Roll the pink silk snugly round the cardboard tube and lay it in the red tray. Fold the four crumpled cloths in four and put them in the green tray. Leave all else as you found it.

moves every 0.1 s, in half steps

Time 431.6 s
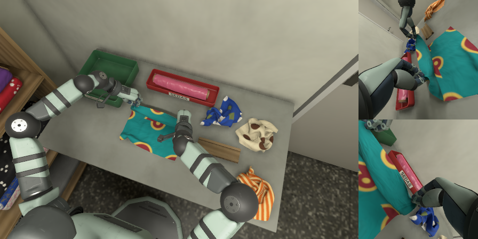C566 R501710344502597526508474596000t511537605i515544606m503542606r490539602e537641257 L448711362505600500400505503000t513463603i518451605m503453604r489456602e376654313

R485504455 L484504457
R486506457 L486506457e465510491
R488510460 L486510459
R488516460 L485514461
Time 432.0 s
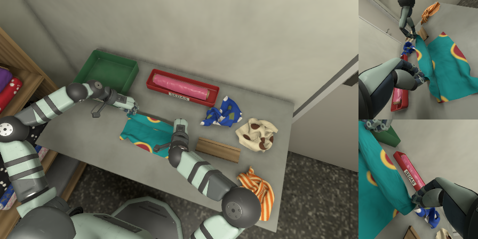C566 R498712335502597526507474596000t511537605i515544606m503542606r490539602e537639254 L445713353505600500400505503000t513463603i518451605m503453604r489456602e367655310

R488518460 L487516462
R487520462 L488520460
R487520462 L487522462
R489522464 L489522464
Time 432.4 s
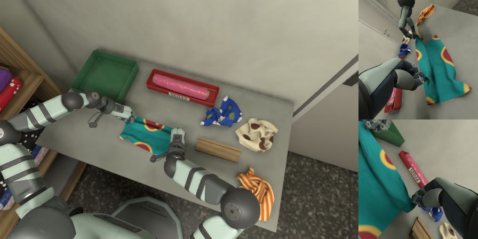C566 R495716326502597526508474596000t511537605i515544606m503542606r490539602e536638254 L442717345505600500400505503000t513463603i518451605m503453604r489456602e360657308

R490526466 L490524466
R489528470 L491526471
R492526475e496512517 L492526475
R495520480 L494520482
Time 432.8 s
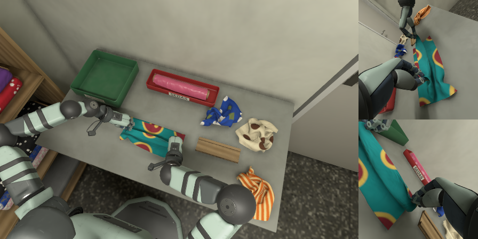C566 R492722320502597525508474596000t511537605i515544606m503542606r490539602e534639257 L440723339505600500400505503000t513463603i518451605m503453604r489456602e356660306

R497512487 L497512487
R500504492 L498504491
R499500496
hold
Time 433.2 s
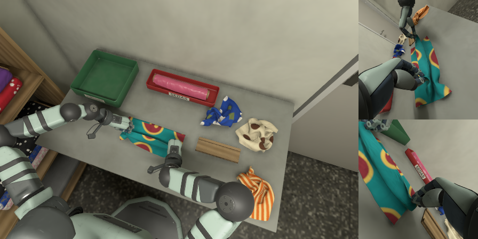C566 R492724319502597525508475596000t511537605i515544606m503542606r490539602e533639258 L439725337505600500400505503000t513463603i518451605m503453604r489456602e355661306

hold
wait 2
L502498499
L502498500
hold
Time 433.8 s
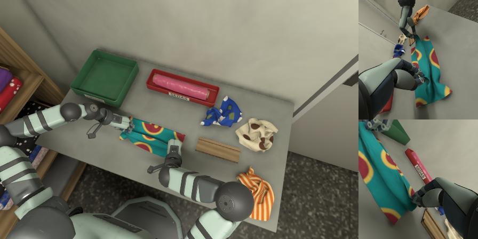C566 R492724319502597525508475596000t511537605i515544606m503542606r490539602e533639258 L439725338505600500400505503000t513463603i518451605m503453604r489456602e355660306

hold
hold
R500504494504500499500 L499502496
R499508489506500500500 L500508492
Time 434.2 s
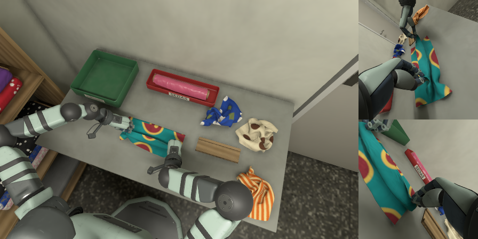C566 R492724318502596527508473596000t511537605i515544606m503542606r490539602e533639258 L439725338505600500400505503000t513463603i518451605m503453604r489456602e355661306

R498514485508500500500 L499512489500498502500
R498520483513500499500 L497514489
R497522481513502497500 L497518487500500502500
R495520480513502499500 L497518487
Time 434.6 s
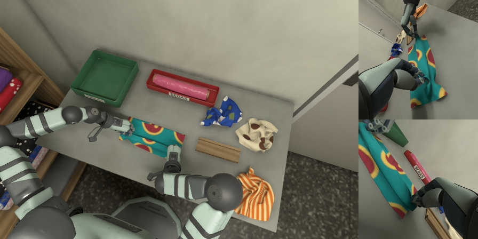C566 R491729315503593535508464593000t511537605i515543606m503542606r490539602e528641263 L439729335504600500400504503000t513463603i518451605m503453604r489456602e354662306

R497520481513502499500 L495518488501500502500
R497520479513500499500 L497518487501500504500
R497518479513500499500 L497516489499500504500
R496512484511500499500e360518538 L498514491499500504500
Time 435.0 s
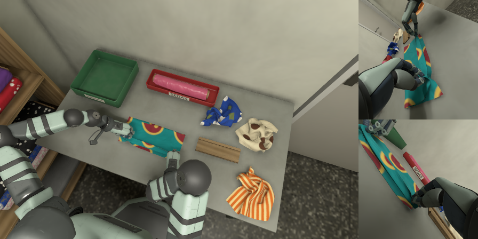C566 R490734311504590544507456590000t511537605i515543606m503542606r490539602e509643273 L438733333501600499400501503000t513463602i518451605m503453604r489456602e354663306

R495506488509500498500e380518525 L498510491
R498502493506500500500e420522513 L500506494501500502500
R501502494 L501502494
hold
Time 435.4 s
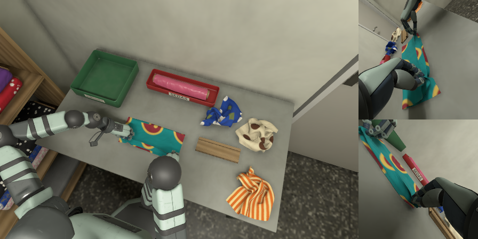C566 R490734311504588547507453588000t511537605i515543606m503542606r490539602e490646276 L438734332500600500400500503000t513463602i518451605m503453604r489456602e355663307

hold
hold
hold
hold
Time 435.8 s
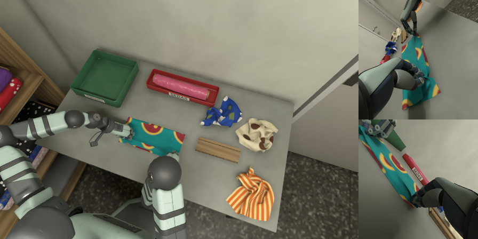C566 R490734311504588546507453588000t511537605i515543606m503542606r490539602e490647276 L437735332500600500400500503000t513463602i518451605m503453604r489456602e355663307

R499500496
hold
hold
hold
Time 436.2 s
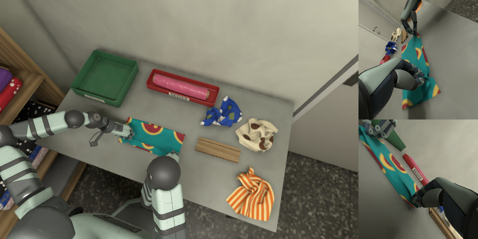C566 R489734311504588546507453588000t511537605i515543606m503542606r490539602e489647276 L437735332500600500400500503000t513463602i518451605m503453604r489456602e355663307

R506496501498502500500e550482490 L503492505
R508488510496502501500e605462475 L505484512
R510478519495500503500e639458455 L510476519500500498500
R511472523493498502500 L512470526
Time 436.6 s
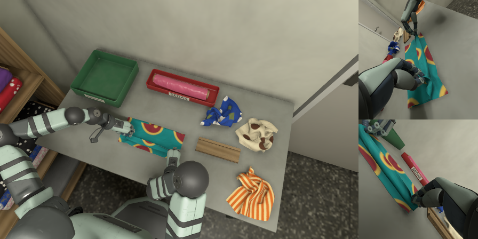C566 R491731315504590544508456589000t511537605i515543606m503542606r490539602e508640271 L439731336501600500400501503000t513463602i518451605m503453604r489456602e356662307

R509466529494498500500 L511468528
R509464531492498500500 L511466528500502498500
R509466531491500502500 L510466527
R510466532491500502500 L510466527500500498500
